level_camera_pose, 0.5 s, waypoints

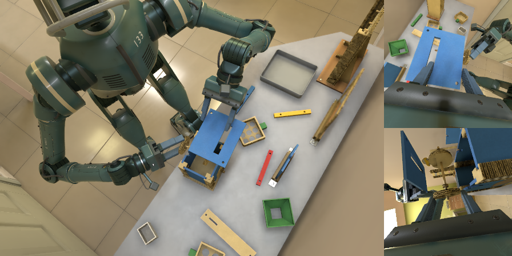R -134 856 272, 88 13 45, -7 99 -15, 61. L -19 770 311, -31 74 -60, -89 1 46, 67. Base. Camera 1045, -11 93 35, 99 11 0
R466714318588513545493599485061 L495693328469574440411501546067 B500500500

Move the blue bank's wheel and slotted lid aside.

R469712300588513545493599485054 L496696328470574440411501546066
